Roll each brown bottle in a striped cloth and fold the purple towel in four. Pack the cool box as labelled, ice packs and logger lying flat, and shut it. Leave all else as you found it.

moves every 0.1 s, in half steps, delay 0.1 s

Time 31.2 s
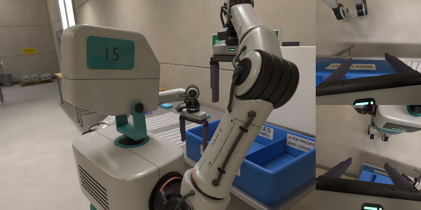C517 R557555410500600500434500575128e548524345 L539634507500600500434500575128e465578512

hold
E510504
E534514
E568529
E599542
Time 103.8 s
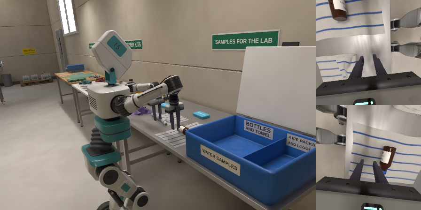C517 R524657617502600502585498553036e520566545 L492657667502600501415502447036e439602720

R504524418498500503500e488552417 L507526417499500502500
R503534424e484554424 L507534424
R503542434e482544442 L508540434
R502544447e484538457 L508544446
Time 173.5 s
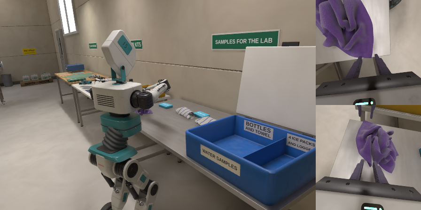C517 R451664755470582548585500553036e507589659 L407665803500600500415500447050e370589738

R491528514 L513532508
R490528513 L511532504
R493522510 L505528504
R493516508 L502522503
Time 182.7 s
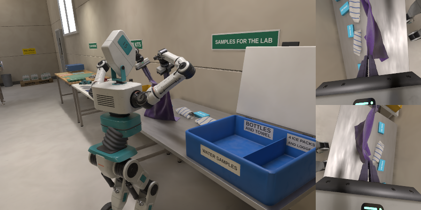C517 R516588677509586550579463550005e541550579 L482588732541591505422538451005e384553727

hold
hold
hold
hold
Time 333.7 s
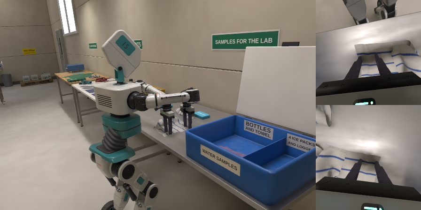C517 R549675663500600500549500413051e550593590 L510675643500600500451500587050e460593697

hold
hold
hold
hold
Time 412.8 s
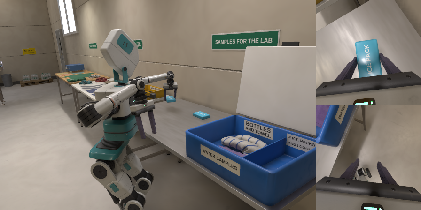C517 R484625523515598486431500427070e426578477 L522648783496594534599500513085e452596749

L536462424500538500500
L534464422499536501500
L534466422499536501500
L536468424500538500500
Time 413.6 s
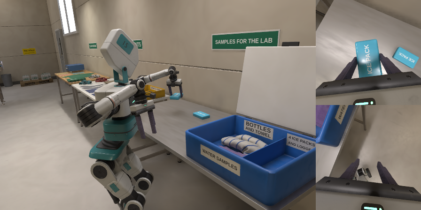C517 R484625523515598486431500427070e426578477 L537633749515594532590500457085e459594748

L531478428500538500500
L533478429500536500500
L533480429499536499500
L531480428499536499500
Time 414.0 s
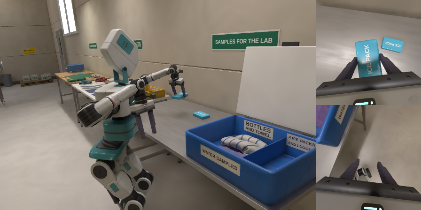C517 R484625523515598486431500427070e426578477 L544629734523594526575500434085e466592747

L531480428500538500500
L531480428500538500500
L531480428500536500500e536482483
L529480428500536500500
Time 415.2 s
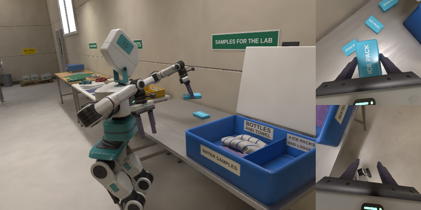C517 R484625523515598486431500427070e426578477 L564619685534594500499500400085e492585734

L526492422501536499500e538486465
L527492423500536497500e535486465
L527490423499536499500e536490462
L526492422499538499500e539494456
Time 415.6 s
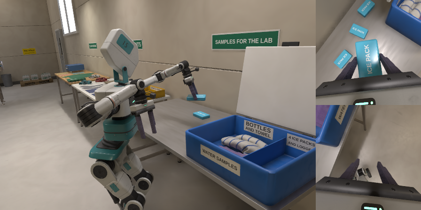C517 R484625523515598486431500427070e426578477 L570618668533594491471501404085e500582725

L526492425500536500500e536492453
L521494437500530500500
L516494453499522499500
L508494471499514499500
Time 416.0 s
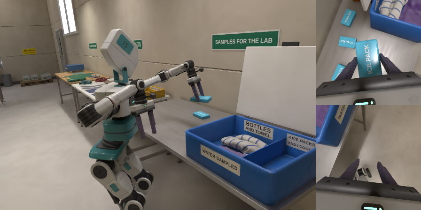C517 R484625523515598486431500427070e426578477 L575617652528594482447500415085e508581715

L505496485500508500500
hold
hold
hold
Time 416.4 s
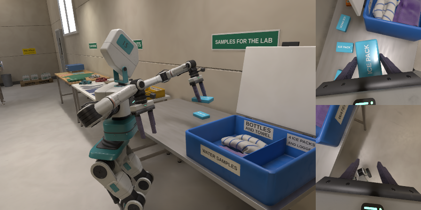C517 R484625523515598486431500427070e426578477 L577616647527594480441500419085e511580712

hold
hold
B500500497
B500500489
B500500478
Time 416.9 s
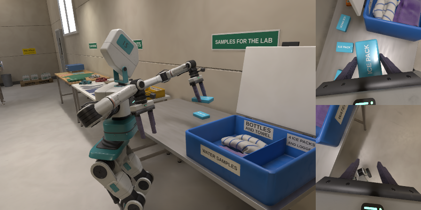C517 R483625523515598486431500427070e425578477 L577617647527594480441500419085e511580712

R499500499 L500498497 B500500467
L499498496 B500500456
R499500499 B500500446
B500500438
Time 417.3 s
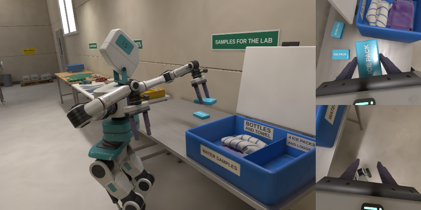C517 R474625517514598484425500434070e412578478 L579617632525594477433500425085e520580703

R498500499 L500496497 B500500432
B500500428
B500500424
B500500423
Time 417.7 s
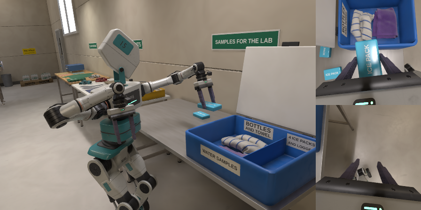C517 R453625509511598482413500451070e384578482 L579616599520594473420500440085e536580681

B500500423
B500500426
L500498500498500499500 B500500430
B500500436
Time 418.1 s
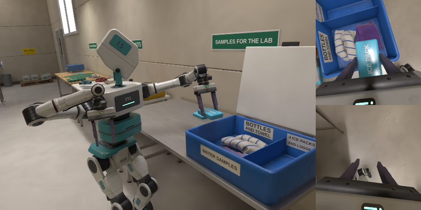C517 R428625504506598480404500472070e355578495 L571616563513594469408500461085e548580653

L500498502 B500500444
B500500453
L502498502 B500500462
L502498502 B500500473
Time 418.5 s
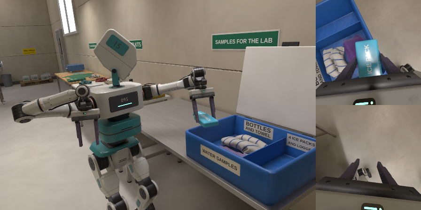C517 R408625505503598479401500490070e335578509 L560616538508594467403500477085e553580630

R502500500 B500500485
L502498504 B502500495
B510500500
B522500501
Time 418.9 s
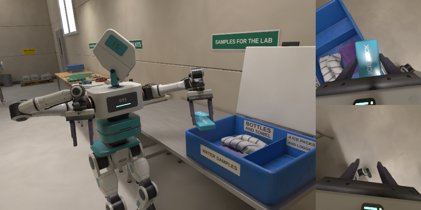C517 R403625506501598479400500495070e329578513 L556616531506594466401500483085e553580623

B534500500
B545500500
B554500500
B560500500
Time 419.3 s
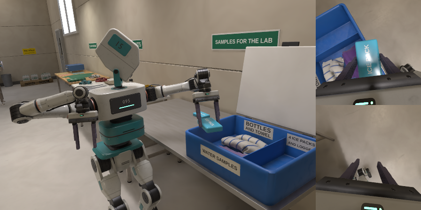C517 R411625495501598479400500495070e337578502 L564616520506594466402500483085e561580613

B563500499
B562500499
B559500500
B554500500
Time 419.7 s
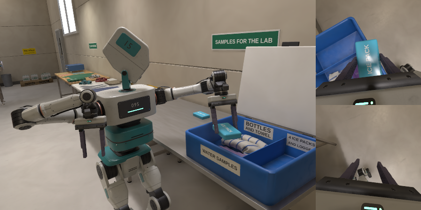C517 R426625472501598479400500495070e353578480 L579617497506594466401500483085e577580590

B546500500
B536500500
B524500500
B511500500
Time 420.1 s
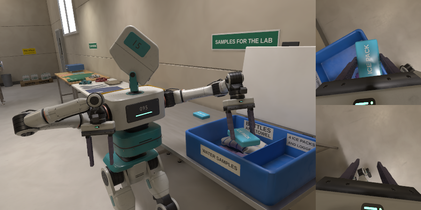C517 R438625455501598479400500495070e365578463 L592617480505594466402500483085e589580573

B504500505
B504500512
B506500515
B504500509
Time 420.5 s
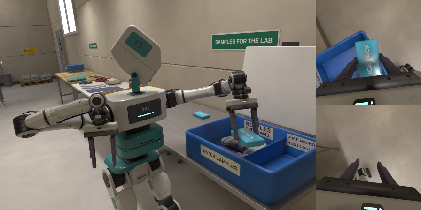C517 R442625452502598479400500494070e369578458 L595616480506594466402500481085e591580572

R500500500 B502500503
B501500502
B501500503
B502500505
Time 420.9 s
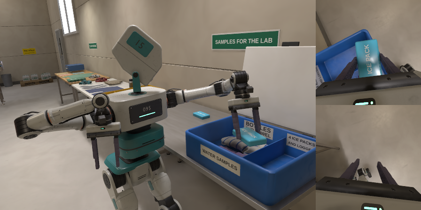C517 R445625451502598479400500492070e371578456 L597616481507594466402500479085e591580574

B503500507
B504500508
B504500509
B504500511
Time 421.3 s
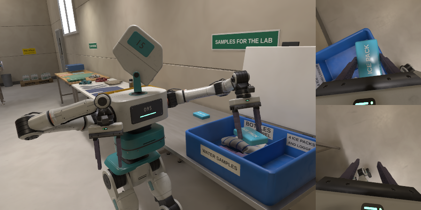C517 R448625450502598479401500490070e374578453 L599616483508594467403500477085e592580576

B504500512
B505500513
B506500514
B506500515
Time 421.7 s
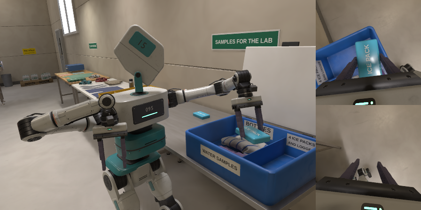C517 R453625448503598479401500486070e379578448 L603616487509594467403500474085e592580579

B506500515
B506500516
B507500517
B507500517
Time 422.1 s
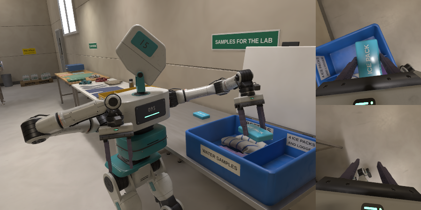C517 R460625445504598479402500482070e386578443 L608616491510594467405500469085e593580583

B507500517
B507500518
B507501518
B507501517
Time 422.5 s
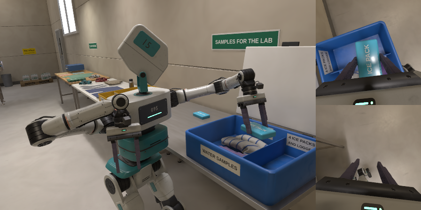C517 R468625443505598480403500476070e395578436 L613616497512594468407500464085e593580588

B507500517
B507500517
B506500516
B506500515
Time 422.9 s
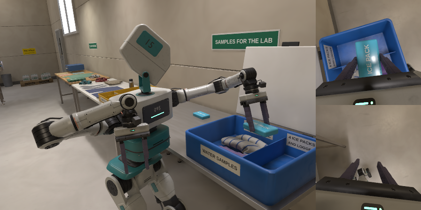C517 R476625441506598480404500471070e403578431 L619616503514594469409500459085e594580592

B506500514
B505500514
B505500513
B505500512
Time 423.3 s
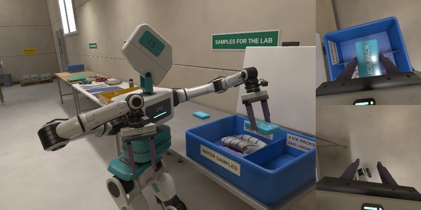C517 R483625440507598480406500467070e411578426 L623617508515594469411500455085e594580596

B504500510
B503500509
B503500508
B503500506
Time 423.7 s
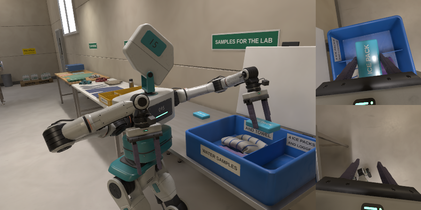C517 R488625440508598481407500464070e416578423 L625617512516594470412500452085e594580599

B502500505
hold
B501500502
hold
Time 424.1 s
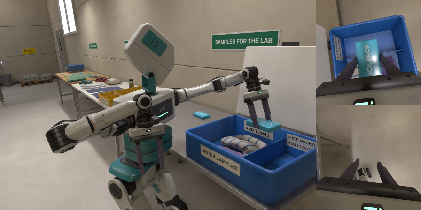C517 R490625439508598481407500462070e419578422 L627617514516594470413500451085e594580600

hold
hold
hold
hold
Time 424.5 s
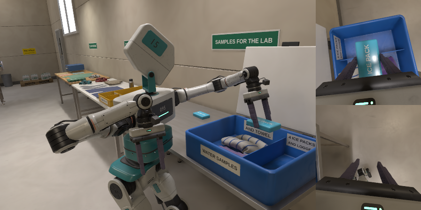C517 R491625439508598481407500462070e419578422 L627616514517594470413500451085e594580600

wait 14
E494499
E472497
E439494
E408491
E388489
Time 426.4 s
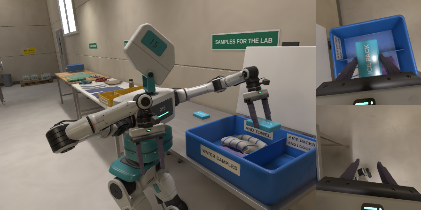C517 R491625439508598481407500462070e419578422 L627616514517594470413500451085e594580600

E386489
E402490
E433493
hold
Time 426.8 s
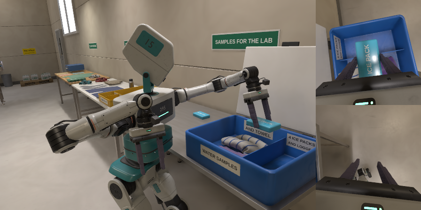C517 R491625439508598481407500462070e419578422 L627616514517594470413500451085e594580600

hold
hold
hold
hold
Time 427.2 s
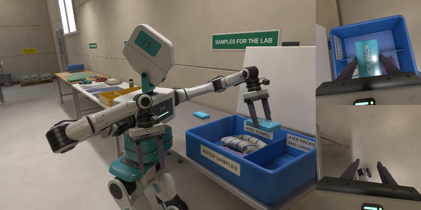C517 R491625439508598481407500462070e419578422 L627616514517594470413500451085e594580600

hold
L517502493
L535508483500498500500
L554516473500496500500
L571520466
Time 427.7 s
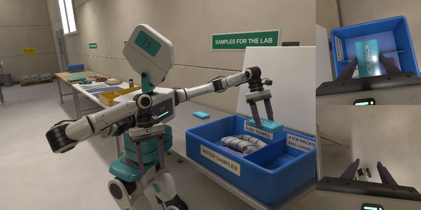C517 R491625439508598481407500462070e419578422 L631617512516594470413499451085e594581598

L575524466499496498500
L573530471
L564542478
L554552485499498498500
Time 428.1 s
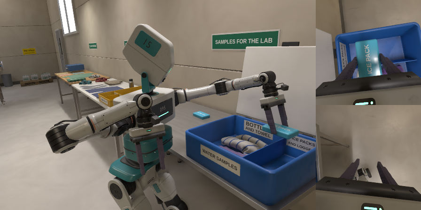C517 R491625439508598481407500462070e419578422 L646623505517594471414499448085e594582584

L541564492
L530570497
L518574499
L510574499
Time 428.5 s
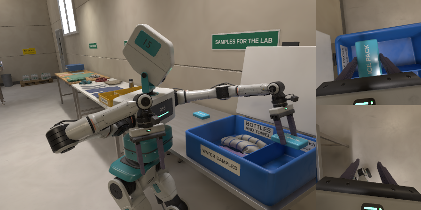C517 R491625439508598481407500462070e419578422 L655637503517594471415499448085e594588577

L504572499
L500568500
L500562500
L500554500
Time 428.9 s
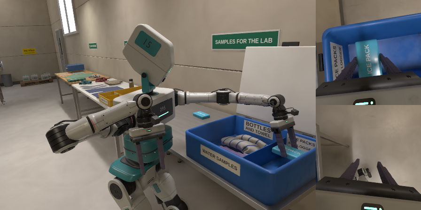C517 R491625439508598481407500462070e419578422 L657654502518594471415500448085e595595578

L500542500
L500532500
L500522500
L498516501
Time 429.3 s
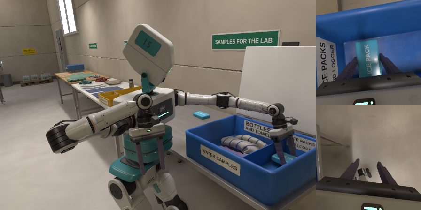C517 R491625439508598481407500462070e419578422 L657664502518594471415500448085e594600578

L500508500
L500502500
hold
hold
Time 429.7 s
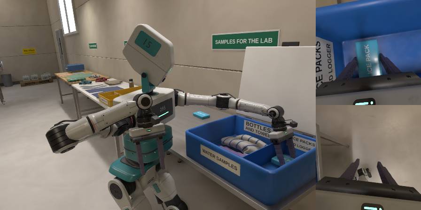C517 R491625439508598481407500462070e419578422 L657667502518594471415500448085e594601578

hold
L500500500
hold
L500500500
hold
